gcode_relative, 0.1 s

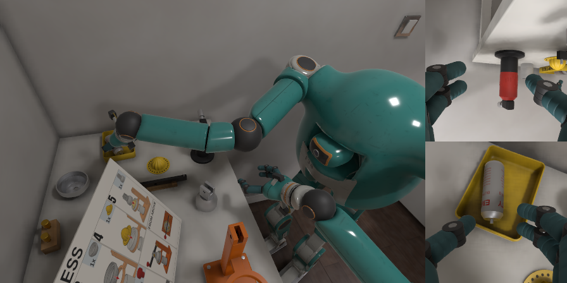R 640 -457 86, 6 -64 -76, -98 -17 7, 44, tips 0 -31 145, 12 30 146, -12 30 147. L 345 -102 90, -2 -86 -51, 100 -3 0, 64, tips 0 41 146, 12 -40 146, -12 -40 147. Camera 734 198 666, -44 -59 -68, -83 55 6

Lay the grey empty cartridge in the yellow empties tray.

T1 G91 G1 X-10.9 Y5.0 Z9.7 A-0.1 B3.8 C4.4 S43.9
T2 G91 G1 X0.0 Y0.0 Z0.0 A0.0 B0.0 C0.0 S64.2
